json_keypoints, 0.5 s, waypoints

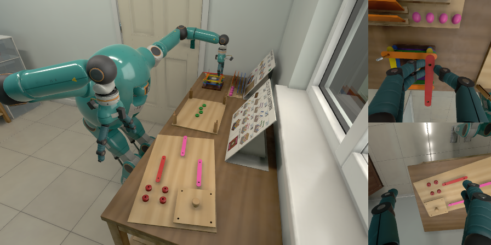R 365 -471 251, 0 0 -100, 0 100 0, 126, tips 0 -75 146, 12 74 147, -12 74 147. L 449 576 131, 1 0 -100, 6 -100 0, 14, tips 0 16 145, 12 -15 147, -12 -15 146. Base. Camera 735 -842 666, -30 76 -57, 92 38 3
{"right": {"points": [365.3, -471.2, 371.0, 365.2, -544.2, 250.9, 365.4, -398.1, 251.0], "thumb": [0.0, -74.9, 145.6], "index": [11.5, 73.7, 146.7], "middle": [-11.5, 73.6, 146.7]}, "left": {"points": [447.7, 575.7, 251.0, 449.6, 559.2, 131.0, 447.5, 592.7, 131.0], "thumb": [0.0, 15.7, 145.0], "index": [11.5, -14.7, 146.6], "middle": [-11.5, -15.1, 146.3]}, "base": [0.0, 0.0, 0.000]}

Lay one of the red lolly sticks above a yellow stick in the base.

{"right": {"points": [365.3, -471.0, 370.7, 365.2, -544.0, 250.7, 365.4, -397.9, 250.7]}, "left": {"points": [448.0, 575.6, 244.9, 449.5, 565.9, 124.8, 448.2, 585.9, 124.9], "thumb": [0.0, 7.9, 142.4], "index": [11.5, -7.8, 144.4], "middle": [-11.5, -10.0, 144.8]}}
